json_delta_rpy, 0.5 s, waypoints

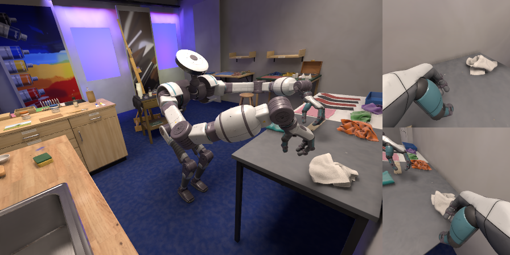R 932 -99 955, -22 15 -96, 75 66 -7, 37, tips 21 29 153, 29 87 155, 6 86 154. L 856 357 920, -1 -41 -91, -100 1 1, 35, tips 22 -30 153, 30 -86 155, 6 -86 155. Base. Camera 1176 -867 1407, -72 57 -41, 65 76 -8

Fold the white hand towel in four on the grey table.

{"right": {"position": {"x": 0.4, "y": 0.1, "z": 0.0}, "rotation": {"roll": 0.1, "pitch": 0.0, "yaw": 0.0}, "thumb": {"thumb_x": 0.2, "thumb_y": 0.2, "thumb_z": 0.0}, "index": {"index_x": 0.0, "index_y": 0.1, "index_z": 0.0}, "middle": {"middle_x": 0.0, "middle_y": 0.1, "middle_z": 0.0}}, "left": {"position": {"x": 88.8, "y": -60.1, "z": -7.6}, "rotation": {"roll": -13.6, "pitch": -0.6, "yaw": 0.2}, "grip": 0.21, "thumb": {"thumb_x": 0.1, "thumb_y": -7.0, "thumb_z": -1.5}, "index": {"index_x": 0.0, "index_y": 6.6, "index_z": -1.5}, "middle": {"middle_x": 0.0, "middle_y": 3.5, "middle_z": -1.5}}, "base": {"forward": 0.0, "left": 0.1, "turn_left": 0.0}}
